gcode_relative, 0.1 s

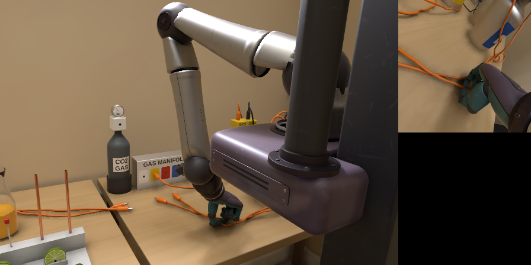R 318 -3 779, 0 0 -100, 21 -98 0, 0, tips 18 35 106, 19 50 108, 7 45 63, -10 43 56, -22 42 51. Base. Camera -303 462 1253, 83 -50 -25, -51 -86 4

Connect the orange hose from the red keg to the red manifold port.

G91 G1 X0.0 Y0.0 Z0.0 A0.0 B0.0 C0.0 S0.3
M100 (thumb) -1.0 -9.0 3.5
M100 (index) -2.0 12.1 4.0
M100 (middle) 0.0 -1.5 3.1
M100 (ring) 0.0 -0.8 3.2
M100 (little) 0.5 -0.6 2.1
